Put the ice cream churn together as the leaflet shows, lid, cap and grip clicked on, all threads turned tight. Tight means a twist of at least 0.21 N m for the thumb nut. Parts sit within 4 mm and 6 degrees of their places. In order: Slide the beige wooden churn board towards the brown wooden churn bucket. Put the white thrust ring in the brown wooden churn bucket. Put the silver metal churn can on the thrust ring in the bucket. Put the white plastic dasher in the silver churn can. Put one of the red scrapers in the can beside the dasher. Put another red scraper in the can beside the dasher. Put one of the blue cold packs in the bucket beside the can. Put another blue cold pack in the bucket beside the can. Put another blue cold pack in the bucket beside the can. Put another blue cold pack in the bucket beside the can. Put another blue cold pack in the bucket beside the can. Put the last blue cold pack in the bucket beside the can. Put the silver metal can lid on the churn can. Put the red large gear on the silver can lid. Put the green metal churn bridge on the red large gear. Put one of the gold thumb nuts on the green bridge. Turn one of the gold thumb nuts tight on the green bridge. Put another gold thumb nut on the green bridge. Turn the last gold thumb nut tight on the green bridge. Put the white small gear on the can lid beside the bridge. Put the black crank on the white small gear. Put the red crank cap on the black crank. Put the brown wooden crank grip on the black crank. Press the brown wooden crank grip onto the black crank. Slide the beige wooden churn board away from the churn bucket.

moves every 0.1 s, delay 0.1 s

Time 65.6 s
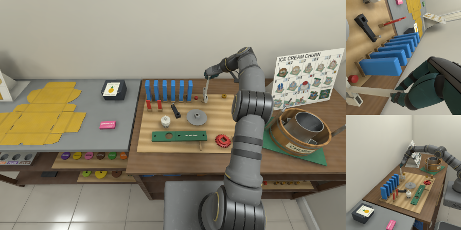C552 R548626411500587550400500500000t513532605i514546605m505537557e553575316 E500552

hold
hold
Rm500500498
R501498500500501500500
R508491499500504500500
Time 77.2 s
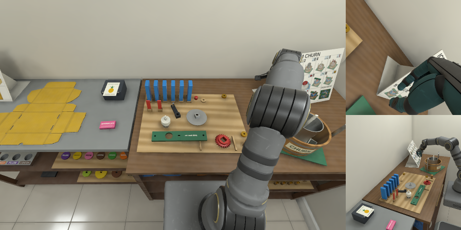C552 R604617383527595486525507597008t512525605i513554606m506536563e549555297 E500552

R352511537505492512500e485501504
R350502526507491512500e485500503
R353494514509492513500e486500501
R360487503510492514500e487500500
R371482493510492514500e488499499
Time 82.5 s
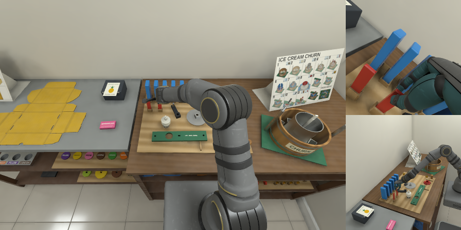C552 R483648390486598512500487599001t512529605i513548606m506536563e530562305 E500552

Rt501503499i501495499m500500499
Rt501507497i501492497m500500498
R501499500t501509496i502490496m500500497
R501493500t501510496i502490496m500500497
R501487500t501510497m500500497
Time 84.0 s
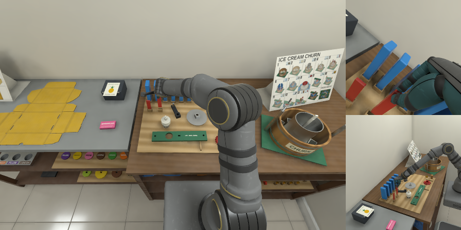C552 R483638390486598512500487599000t512531605i514544606m506536554e533559303 E500552

R539477501499502500500
R550471501499503500500
R557467502499504500500
R560466502500504500500
R560466502499504500500
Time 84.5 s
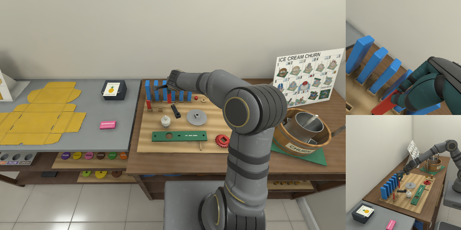C552 R496631391486598512502488599000t512531605i514544606m506537553e541554296 E500552

R560466502499504500500
R559466502499504500500
R560467502500504500500e522496482
R561471499500504500500
R564478495499504500500
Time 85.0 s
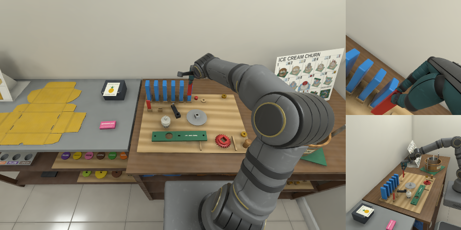C552 R524614392487598513509488599000t512531605i514544606m506537553e551550287 E500552

R565486490499504500500
R566492487499504500500
R566497484500504500500
R566499483499504500500
R566500483499504500500e521502484
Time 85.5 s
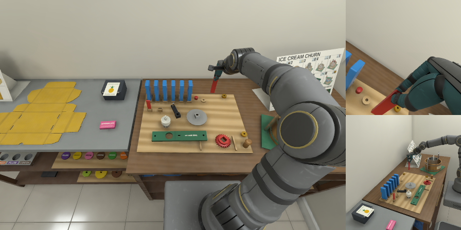C552 R552608388487598513515489598000t512531605i514544606m506537553e558548279 E500552

R566500483499504500500
R566500482500504500500
R566500482500504500500
R566499482500504500500
R566500483499504500500
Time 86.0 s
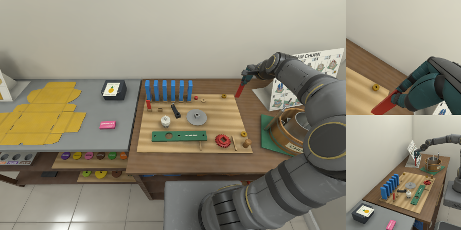C552 R581608380488598514521489597000t512531605i514544606m506537553e567550273 E500552

R566500483499504500500
R566500483499504500500
R566500482500504500500e528518494
R566500482500504500500e528520496
R565500482500504500500e527522498
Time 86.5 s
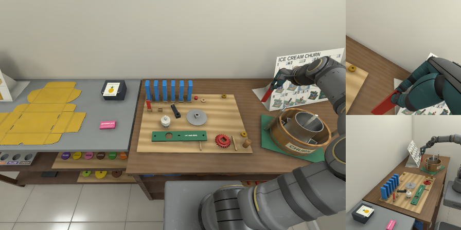C552 R609608373488598513527490596000t512531605i514544606m506537553e578556270 E500552

R565500483499504500500e526523503
R565500483499504500500
R566500483499504500500
R565499483500504500500
R563499484500504499500
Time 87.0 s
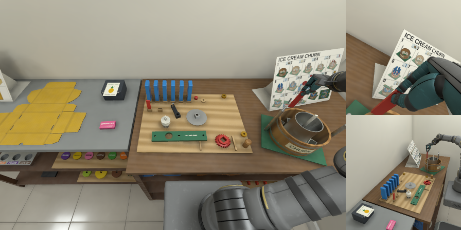C552 R638608365488598513532491594000t512531605i514544606m506537553e590567271 E500552

R553500486500504499500
R541500490t503510497i502491497
R532499492500503499500
R522500494e502535538
Re499525528
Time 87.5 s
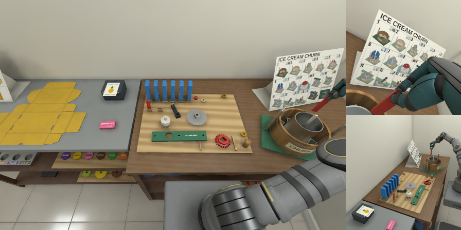C552 R660608359489598514536491593000t513531605i515544606m506537553e596582283 E500552

R503500499
hold
hold
hold
hold
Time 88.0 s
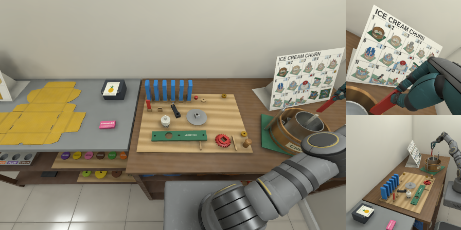C552 R663607358490599514537491592000t513531605i515544606m506537553e596587289 E500552

hold
R497492491e504480476
R494485482500501501500e503468460
R492485474e499463450
R490502472500501501500e497470450
R491518476500501501500
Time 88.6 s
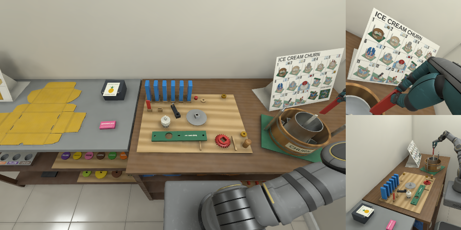C552 R662604353489598514538491592000t513531605i515544606m506537553e597579278 E500552

R493519484
hold
R498503499500500500500
hold
hold
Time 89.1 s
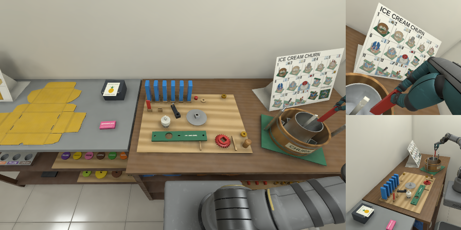C552 R659610346489598514539491592000t513531605i515544606m506537553e596574267 E500552

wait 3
R499499501
hold
R498500501
hold
Rt503511497
hold
hold
